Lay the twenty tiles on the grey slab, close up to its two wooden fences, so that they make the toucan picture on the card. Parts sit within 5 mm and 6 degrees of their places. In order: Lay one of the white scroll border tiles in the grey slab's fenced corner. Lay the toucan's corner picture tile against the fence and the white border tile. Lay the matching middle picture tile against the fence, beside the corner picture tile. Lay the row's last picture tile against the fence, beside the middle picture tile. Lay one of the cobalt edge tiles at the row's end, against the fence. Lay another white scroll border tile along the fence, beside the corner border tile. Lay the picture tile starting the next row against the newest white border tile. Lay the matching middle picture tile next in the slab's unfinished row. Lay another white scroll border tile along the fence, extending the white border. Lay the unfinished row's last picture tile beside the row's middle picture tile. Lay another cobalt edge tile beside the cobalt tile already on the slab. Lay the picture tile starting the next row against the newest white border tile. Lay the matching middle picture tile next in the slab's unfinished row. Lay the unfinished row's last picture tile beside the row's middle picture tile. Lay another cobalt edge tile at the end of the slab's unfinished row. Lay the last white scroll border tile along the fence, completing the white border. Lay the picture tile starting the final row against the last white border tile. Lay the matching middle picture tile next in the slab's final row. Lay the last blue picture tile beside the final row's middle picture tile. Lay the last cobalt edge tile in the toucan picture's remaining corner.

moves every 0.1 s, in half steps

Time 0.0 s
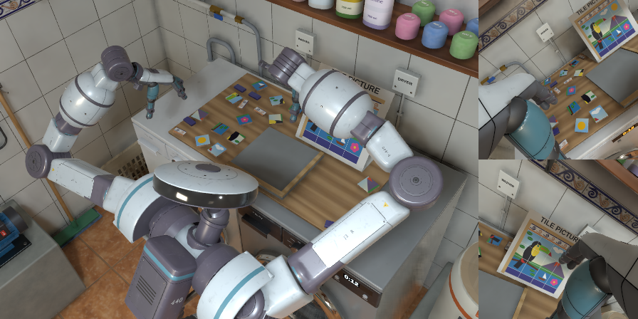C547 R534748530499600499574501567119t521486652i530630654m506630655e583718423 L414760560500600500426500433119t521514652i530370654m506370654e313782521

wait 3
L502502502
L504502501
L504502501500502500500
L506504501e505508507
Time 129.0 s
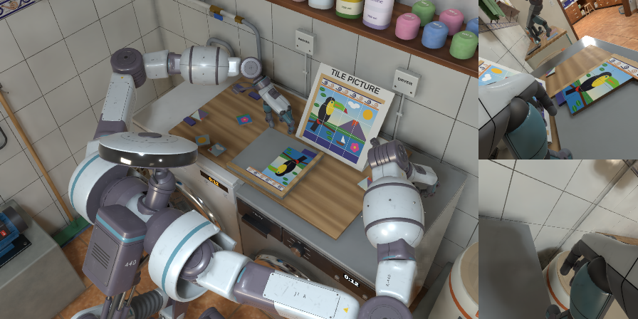C547 R608794472500600500599500512037t523518642i523597643m509554593e558758357 L512808577511599490426515565042t521485649i521399650m509446593e377749600

L459490619505504507500e486500500
L461496621505502507500e492506501
L461500619507502507500e496506501
L459504619507502507500e502508502
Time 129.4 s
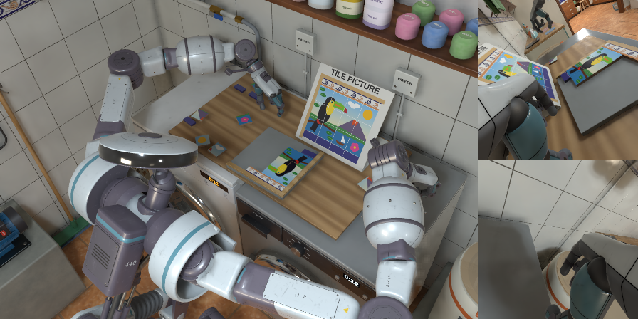C547 R608794472500600500599500512037t523518642i523597643m509554593e558758356 L504807601508599493427510567042t521485649i521399650m509446593e375751600

L459508619507504507500e510506501
L461512619507504507500e518506499
L461518619507504507500e522510499
L462522613507502507500e531514502
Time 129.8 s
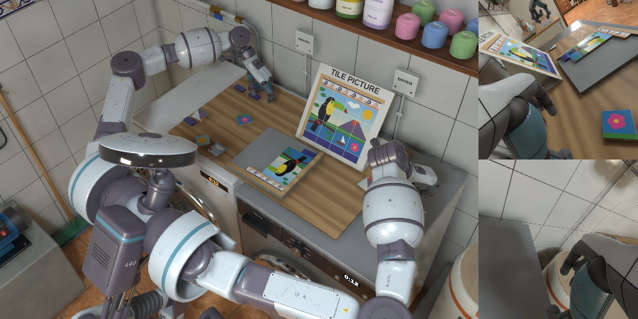C547 R608794472500600500599500512037t523518642i523597643m509554593e558758357 L496808625504600497428506569042t521485649i521399650m509446593e377753600

L465526604507502505500e533516501
L472524583505502505500e530510498
L480520559
L489516536505500503500
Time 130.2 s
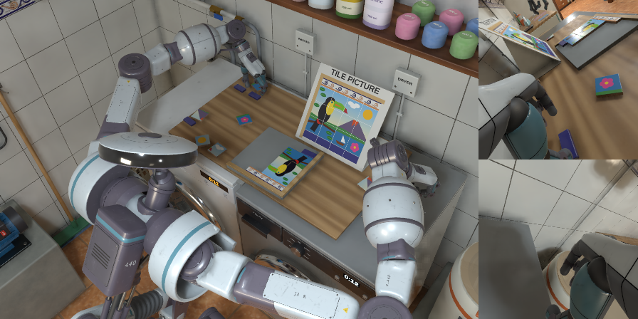C547 R608795472500600499599500512037t523518642i523597643m509554593e558758357 L490813642502600498429503570042t521485649i521399650m509446593e383756601

hold
hold
hold
hold
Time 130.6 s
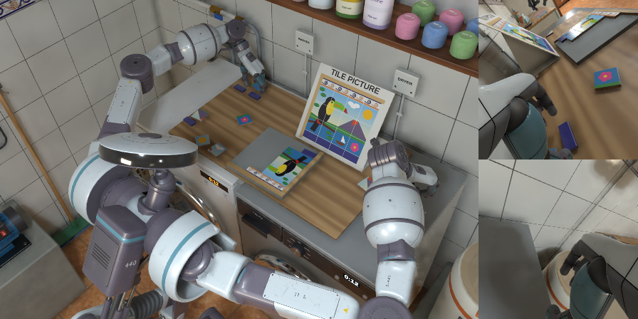C547 R608794472500600500599500512037t523518642i523597643m509554593e558758357 L489814644501600500429501570042t521485649i521399650m509446593e384756600

L504516499500506500500
L504530499498510500500
L504538499498508502500
L502532502
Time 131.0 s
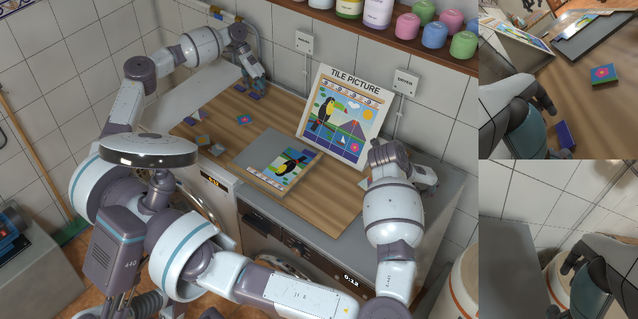C547 R608795472500600500599500512037t523518642i523597643m509554593e558758357 L490819644501600500432501574042t521485649i521399650m509446593e387759600

L500526500
L498520498e502502502
L500510500
L500508500
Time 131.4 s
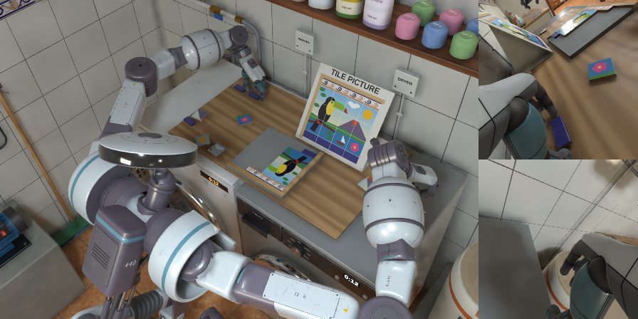C547 R608794472500600500599500512037t523518642i523597643m509554593e558758357 L490822644500600500432500574042t521485649i521399650m509446593e387760600

hold
hold
Lt500501500
L500514500t502497493i501503494
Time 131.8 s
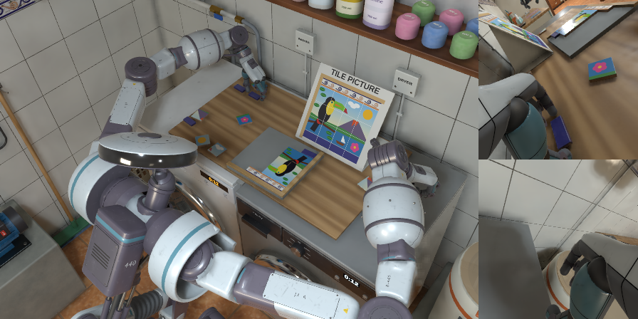C547 R608794472500600500599500512037t523518642i523597643m509554593e558758357 L490822644500600500432500574042t521485648i522399650m509446593e387760600

L500526500t502495491i501504492
L500536500t502494491i501504492
L500538500t502495491i502504492
L500538500t502495493i502506493
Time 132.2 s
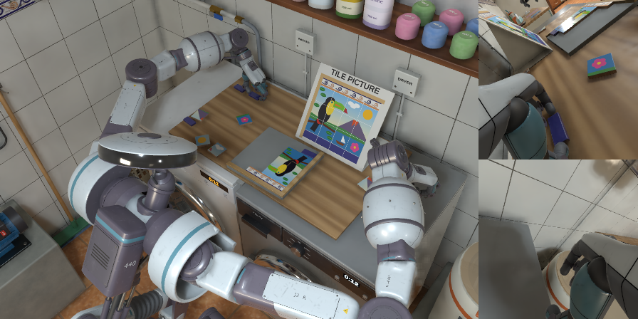C547 R608794471500600500599500512037t523518642i523597643m509554593e558758357 L490825644501600500432501573033t523478636i524403637m509446593e387762601

L498538500t501495496i501508496
L496534501t500500502i500503500
Lt501495502i501508500m500500498
L496532503t501489500i502514498m500501496
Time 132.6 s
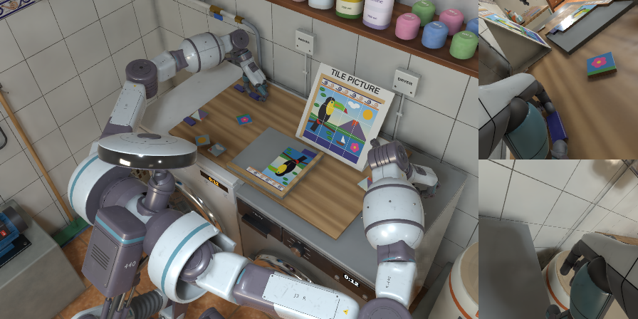C547 R607794471500600500599500512037t523518642i523597643m509554593e558758356 L491826644500600501432500573031t523477635i524406635m509446592e387762601

Lt502483498i503518496
Lm500500496
L497528505t502484496i502515495m500500496
L497512505t502487497i502513496m500500496
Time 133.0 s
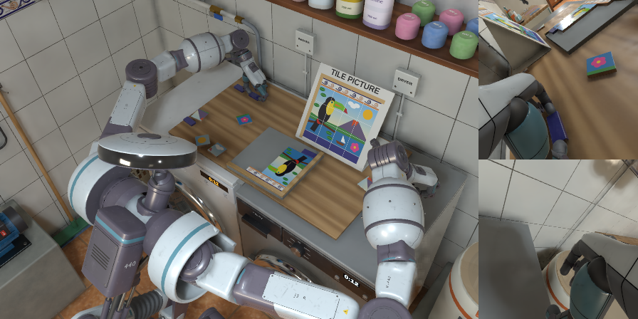C547 R607794471500600500599500512037t523518642i523597643m509554593e558758357 L490826644500600501432499573029t523477635i525408634m509446586e387762601

L497494505t502488498i502512497m500500496e496494499
L497480505t502490498i502510498m500500496e496488499
L498468502t501492498i501508498m500500496e498486498
L500460498i500507498m500500496e502486500
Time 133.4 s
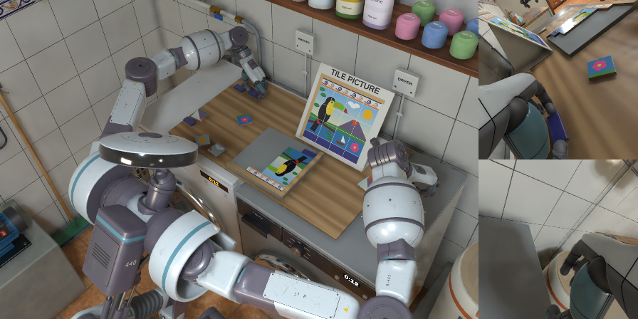C547 R608795472500600499599500512037t523518642i523597643m509554593e559758357 L490823645500600500432500573030t524477635i525408635m509446582e387760601

L503456493m500499497e495482497
L512460472e488478498
L524468446500498500500e480478499
L538470416e473476498
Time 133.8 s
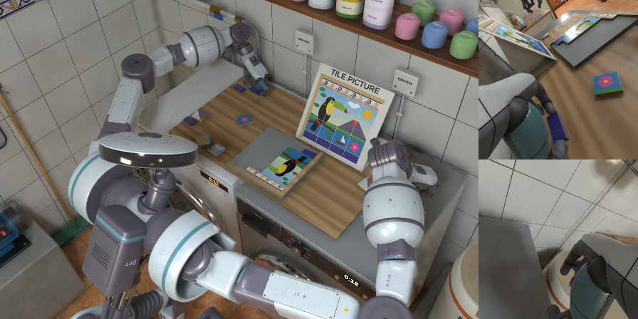C547 R608794472500600500599500512037t523518642i523597643m509554593e558758357 L492815639500600500432500573030t524477635i524407635m509445579e385756600

L545470394500496498500e476474499
L549478380e482474499
L551480379498496498500e491474495
L549492380498496500500e497482496
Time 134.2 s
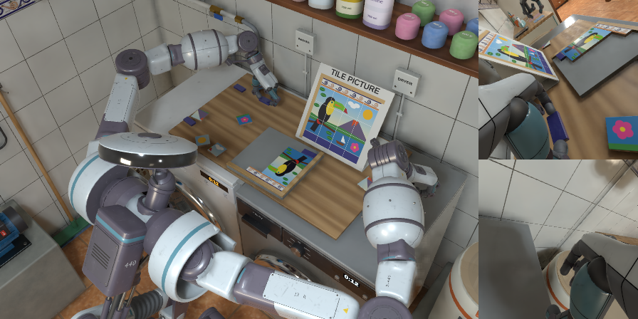C547 R608794472500600500599500512037t523518642i523597643m509554593e558758357 L503810614500600500430500571030t524477635i524407635m509445579e382751600

L551494381498494498500e506484497
L551500379e516480496
L551504379498496498500
L551512379500496498500t499492498i501508498m500499499
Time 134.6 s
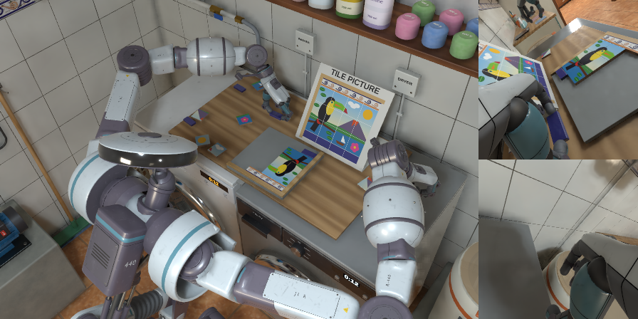C547 R608794472500600500599500512037t523518642i523597643m509554593e558757357 L512810590500600500427500569030t524477635i524407635m509445579e384746599

L549520382500496498500e533486493
L547522390498496498500e537486493
L542522403498496500500e541488492
L534516426e535490493
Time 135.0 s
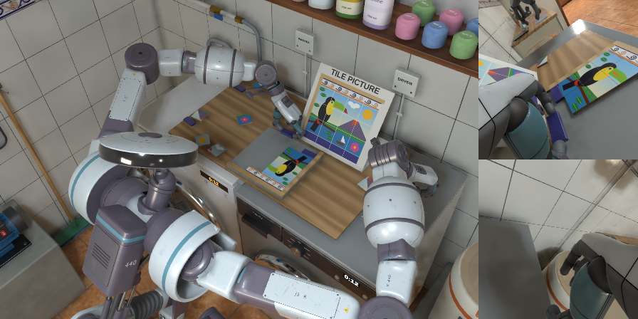C547 R608794472500600500599500512037t523518642i523597643m509554593e558758357 L520814571500600500426500567031t523477635i524407635m509444578e392744597

L521514448500498498500
L510506474
hold
hold
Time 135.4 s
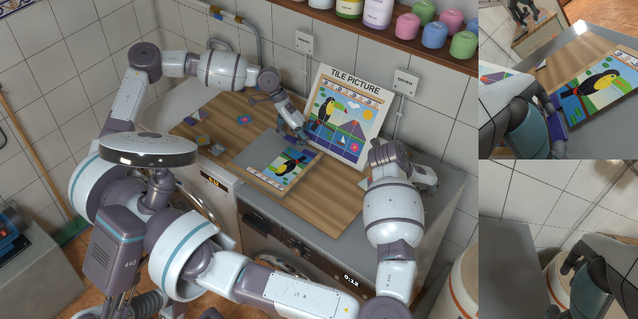C547 R608794472500600500599500512037t523518642i523597643m509554593e558757357 L523816564501600500425500566031t523477635i524407635m509444578e395743597

hold
hold
L500512500500502500500
L498524502
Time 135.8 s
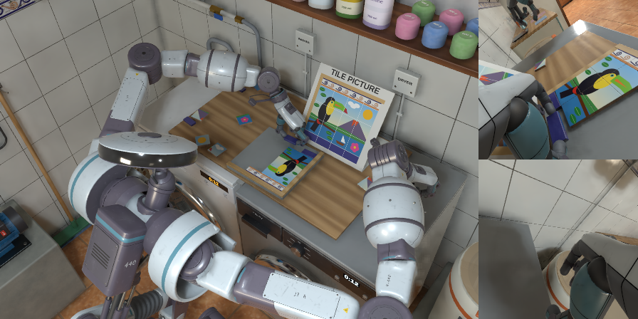C547 R608794472500600500599500512037t523518642i523597643m509554593e558757356 L523817564501600500426501567031t523477635i524407635m509444578e395743597

L498530502500502500500
L498524500
L495516495
L493510493
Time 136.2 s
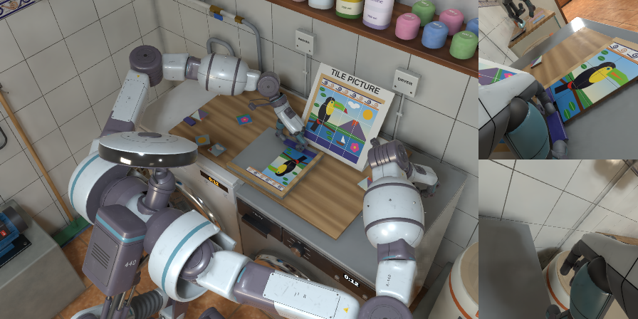C547 R608795472500600500599500512037t523518642i523597643m509554593e558758356 L522822564501600500426501567031t523477635i524407635m509444578e395746597

L495508493
L495508495e500498500
Re500500498 Le502494498
L497502496
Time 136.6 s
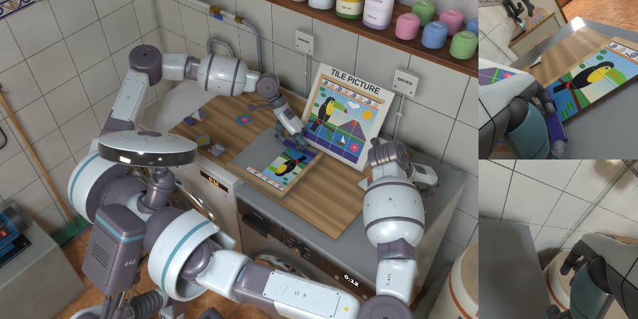C547 R608795472500600500599500512037t523518642i523597643m509554593e558757356 L522823564501600500426501567031t522477635i524407635m509444578e395746597

hold
hold
hold
L497500496t501496499i501504499
L499496496t500501500i500501500
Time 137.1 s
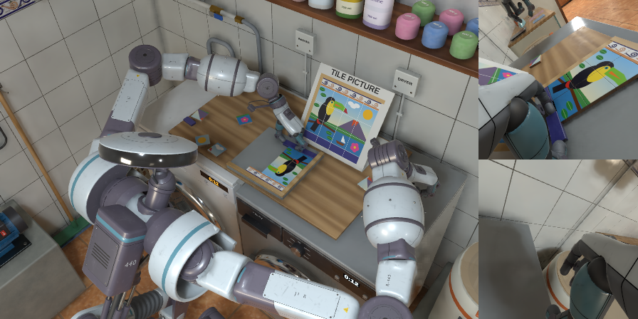C547 R608795472500600500599500512037t523518642i523597643m509554593e558757356 L522823564501600500426501567031t522477635i524407635m509444578e395746597

L499492496t500501501i500500501
L499486496t499501502i500500502
L500486498t498500503i500499503
L502486502498502498500t499501503i499499503
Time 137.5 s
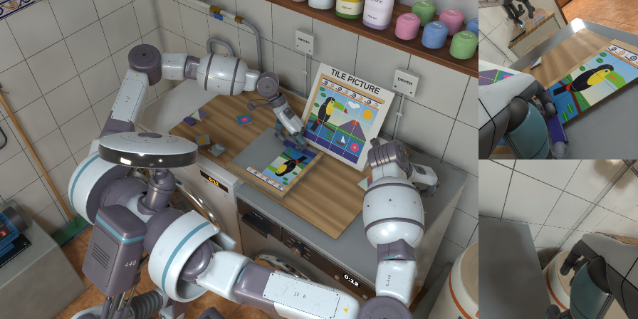C547 R608794472500600500599500512037t523518642i523597643m509554593e558757356 L522821563501600500426501567033t521478637i524406637m509444578e395745597

L505490505493500491500t498503506i498497506m500501506
L505492509486500484500t501503504i498497505m500502509
L505492505481500481500t500502503i499498504m500501510
L508492499483500482500m500500508e473542510
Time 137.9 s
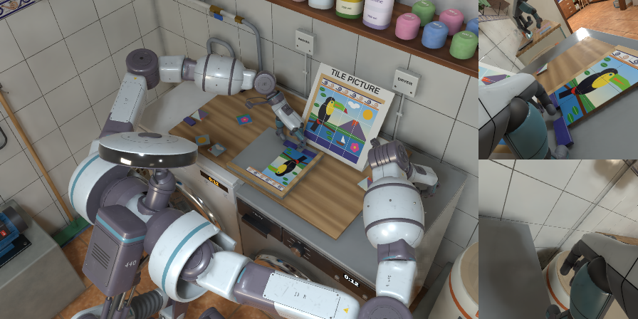C547 R608795472500600500599500512037t523518642i523597643m509554593e558757356 L523818564510599492427513567037t521481642i522402644m509446587e390752599

L516496484488500488500t501500500e499524504
Re500500500 L524498472m500500503
L524502470t502500500
L519494477
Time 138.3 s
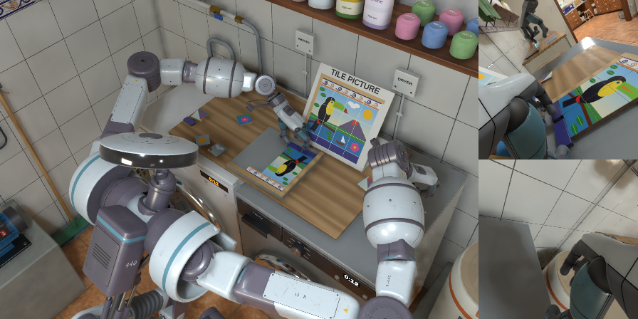C547 R608794472500600500599500512037t523518642i523597643m509554593e558757356 L527817559515598487428520566037t522481642i522402644m509446592e392753599

L506506485
L507500491
hold
hold
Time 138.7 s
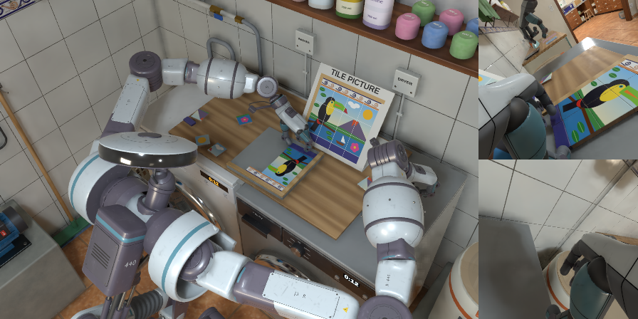C547 R608794472500600500599500512037t523518642i523597643m509554593e558757357 L528818558515598487428520566038t522482643i522402644m509446592e394753599

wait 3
Lt500499499
Lt500498499
hold
hold
L504500499
Lt501498499
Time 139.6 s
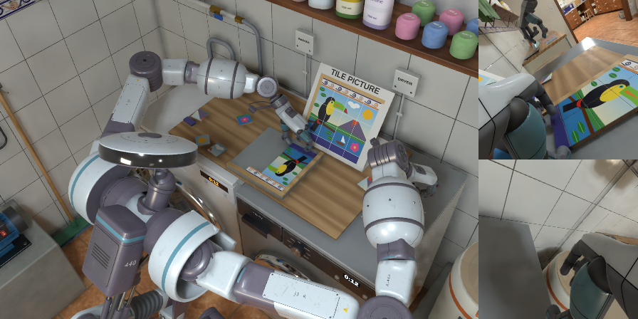C547 R608794472500600500599500512037t523518642i523597643m509554593e558757357 L529818558515598487428520566038t522483643i522402644m509446592e394753599

hold
Lt500497499
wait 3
L504502497
hold
hold
Lt499499500
hold
hold
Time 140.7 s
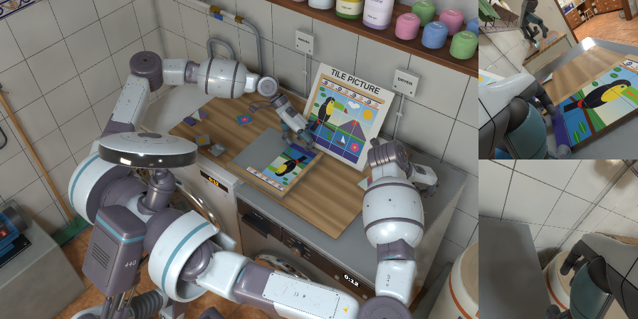C547 R608794472500600500599500512037t523518642i523597643m509554593e558757357 L529817558515598487428520566037t523482642i522402644m509446592e394753599

L497498505t497502506i499497505
L491492509t497501506
L488476512
L485462510500502500500t500500501i500500501m500500501
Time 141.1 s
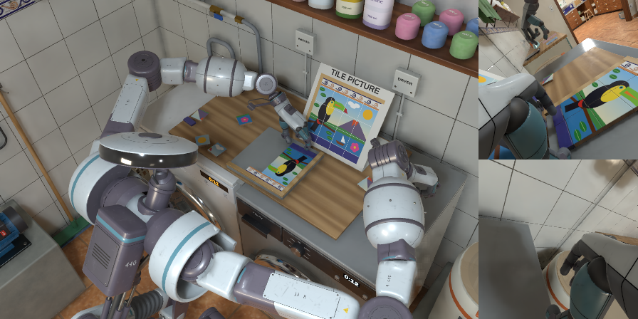C547 R608795472500600500599500512037t523518642i523597643m509554593e558758356 L527814559515598487428520566040t520483648i521399649m509446592e392753599

L467464507502518502500t501500500
L444480504503536504500t501502500e484514504
L418488508505552505500e480518505
L400482510505564505500e478506503
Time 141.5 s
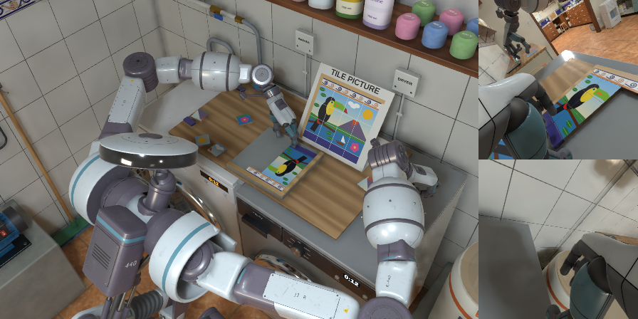C547 R608795472500600500599500512037t523518642i523597643m509554593e558758356 L515810561510599487447516583042t521484648i521399649m509446593e388754600

L392478510507570505500e484502502
L390484506507572505500e486500500
Re500500498 L390490506509572507500t500501500e484496500
L390490508509572505500e488492500
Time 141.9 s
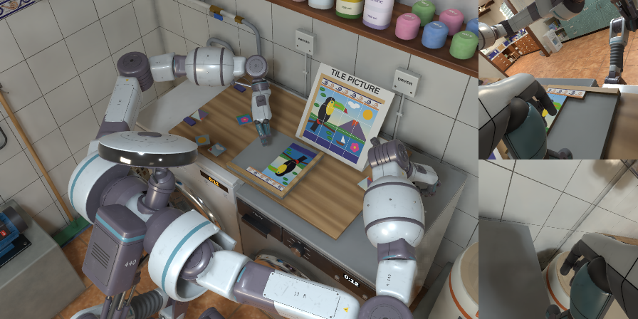C547 R608794472501600500599499512037t523518642i523597643m509554593e558757356 L496806562504599489486512598042t521485648i521399649m509446593e383754600

L388508506509572507500e482498501
Re500500498 L390506508509572505500e476496501
L388512506508572503500e470496500
L388520506508570503500e462504502
